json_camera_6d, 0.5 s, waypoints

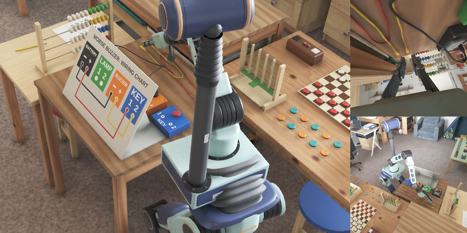R -110 -309 2226, -51 1 86, -78 41 -47, 22. Base. Camera 2110, 4 -72 -69
{"arm": {"position": [-0.110, -0.309, 2.226], "rotation": [0.353, 0.913, 0.205, -0.783, 0.408, -0.469], "gripper": 0.022}, "base": [0.000, 0.000, 0.000]}

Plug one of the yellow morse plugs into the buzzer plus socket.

{"arm": {"position": [-0.129, -0.295, 2.272], "rotation": [0.319, 0.928, 0.193, -0.819, 0.372, -0.436], "gripper": 0.022}, "base": [0.000, 0.000, 0.000]}
